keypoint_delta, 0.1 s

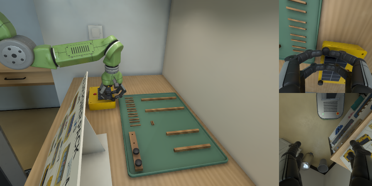R -449 179 54, 0 100 0, 68 0 73, 126, tips 18 -74 147, 18 74 147, -18 74 147, -18 -74 147. L -117 388 641, -5 99 14, -94 0 -35, 15, tips 18 15 130, 18 -15 130, -18 -6 127, -18 7 126. Base. Camera 1237, 2 49 87, 100 -5 0

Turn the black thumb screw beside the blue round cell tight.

R501500500499500500499500500r500500500 L499502500530500516506500486t500491495i500511495m500503499r500498499 B500500500
